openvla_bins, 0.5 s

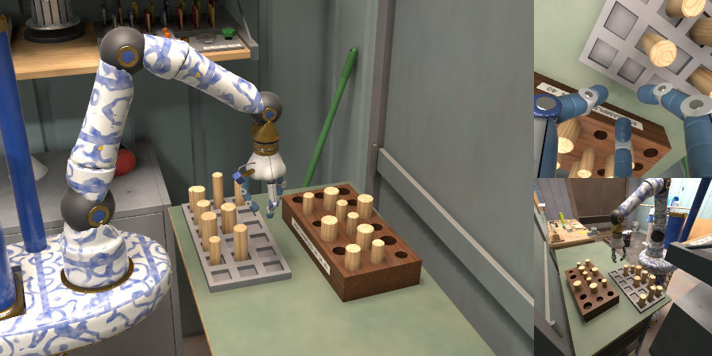R -2 69 1611, 1 88 48, -31 -46 84, 35, tips 0 -25 146, 22 12 146, -22 13 146. Base. Camera 989, 0 -88 -48

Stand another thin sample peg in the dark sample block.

49 150 131 127 131 129 65 128 128 128 128 128 128 128 128 128 128 128 128
